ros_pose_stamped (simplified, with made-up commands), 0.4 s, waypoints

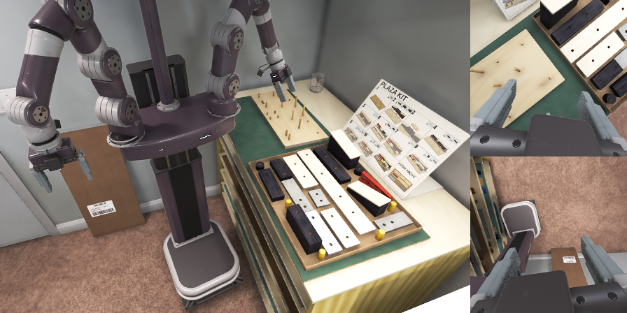R 248 -370 351, 0 0 -100, 0 -100 0, 94. L 15 526 266, 39 25 -89, 54 -84 0, 94. Base. Camera 953 -187 919, -68 32 -66, 44 90 -2
right_pose: {position: {x: 0.2476, y: -0.3697, z: 0.3509}, orientation: {x: -1.000, y: 0.000, z: 0.000, w: 0.000}}
right_gripper: {position: 0.0940}
left_pose: {position: {x: 0.0149, y: 0.5261, z: 0.2664}, orientation: {x: -0.932, y: -0.274, z: -0.227, w: 0.065}}
left_gripper: {position: 0.0940}
base: {forward: 0.0000, left: 0.0000, turn_left: 0.000}

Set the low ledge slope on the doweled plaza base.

right_pose: {position: {x: 0.2475, y: -0.3694, z: 0.3510}, orientation: {x: -1.000, y: 0.000, z: -0.001, w: 0.000}}
left_pose: {position: {x: 0.0149, y: 0.5264, z: 0.2664}, orientation: {x: -0.932, y: -0.274, z: -0.227, w: 0.065}}
base: {forward: 0.0544, left: -0.0081, turn_left: 0.021}
